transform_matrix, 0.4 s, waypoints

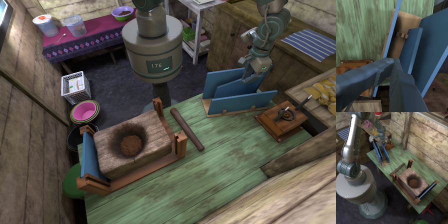R 445 345 997, 0 0 -100, -99 11 0, 0. Base. Camera 862 -79 1504, -56 8 -83, 22 97 -6
matrix: -0.106 -0.994 -0.002 0.445 -0.994 0.106 0.001 0.345 -0.001 0.003 -1.000 0.997; gripper: 0.000
base: 0.000 0.000 0.000

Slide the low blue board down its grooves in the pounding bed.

matrix: -0.097 -0.995 -0.003 0.456 -0.995 0.097 0.001 0.367 -0.001 0.003 -1.000 0.950; gripper: 0.028
